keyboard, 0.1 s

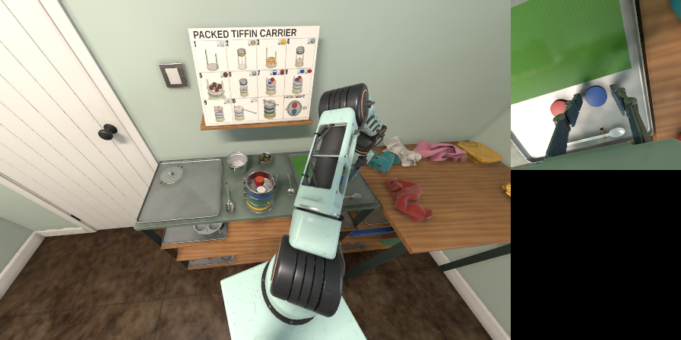R 448 663 549, 0 100 0, 100 0 6, 66. Base. Head -20 48. Camera 688, 0 74 67, 100 0 0

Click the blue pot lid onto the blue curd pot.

> x28
